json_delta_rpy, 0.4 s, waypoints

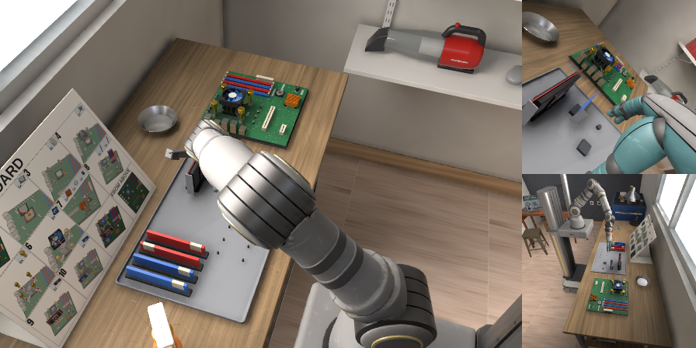R 416 -293 140, 0 1 -100, 1 -100 -1, 81, tips 13 -11 103, 20 89 104, 5 90 105. Base. Camera 157 344 926, 18 -63 -76, -95 -31 3

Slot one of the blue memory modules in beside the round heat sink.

{"arm": {"position": {"x": 6.6, "y": 28.4, "z": -10.0}, "rotation": {"roll": -0.4, "pitch": 0.3, "yaw": 0.0}, "grip": 0.87, "thumb": {"thumb_x": 0.0, "thumb_y": 10.0, "thumb_z": 1.0}, "index": {"index_x": 0.0, "index_y": -10.0, "index_z": 1.0}, "middle": {"middle_x": 0.0, "middle_y": -11.0, "middle_z": 0.0}}, "base": {"forward": 0.0, "left": 0.3, "turn_left": 0.0}}
